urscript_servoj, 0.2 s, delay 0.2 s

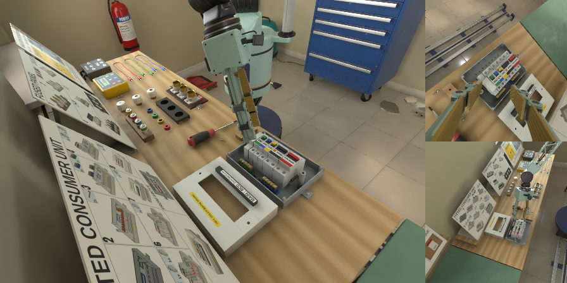R joints -14 34 107 41 27 56, 801 302 129, 19 36 -91, 95 18 27, 77. Torso joints 41. Base. Camera 1275 465 534, -63 -39 -67, -44 89 -10
servoj([-0.2512, 0.5999, 1.8762, 0.7088, 0.4765, 0.9806])
rq_move(144)
set_torso([0.041])
set_base([0.000, 0.000, 0.0000])

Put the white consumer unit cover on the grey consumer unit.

servoj([-0.2731, 0.6321, 1.7779, 0.4795, 0.5111, 0.4342])
rq_move(120)
set_base([0.000, 0.000, -0.0001])
